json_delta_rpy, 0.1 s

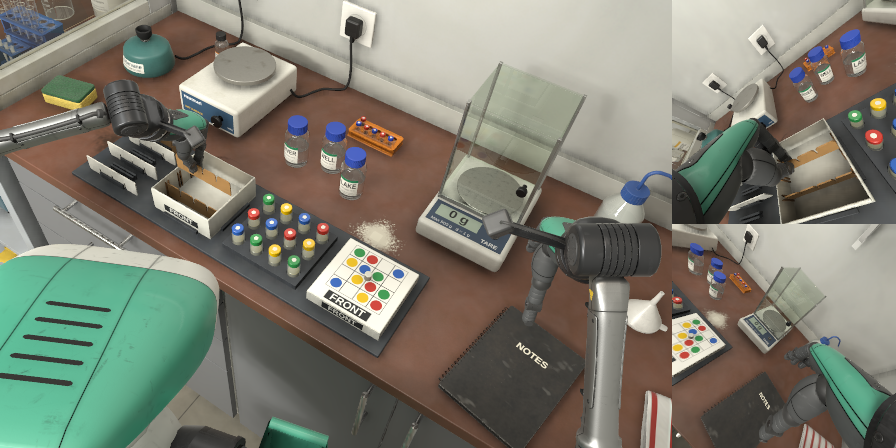R 434 -433 1138, 0 -1 -100, 100 0 0, 96, tips 15 -12 123, 21 106 124, 4 106 125, -13 107 122, -28 104 102. L 592 143 998, 3 -2 -100, -99 14 -4, 0, tips 15 -39 125, 17 -51 125, 6 -45 64, -10 -42 58, -22 -41 52. Base. Camera -67 -270 1724, 64 14 -76, 30 -95 8

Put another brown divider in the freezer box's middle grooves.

{"left": {"position": {"x": 0.3, "y": 0.2, "z": -0.7}, "rotation": {"roll": -0.1, "pitch": 0.5, "yaw": 0.0}}}
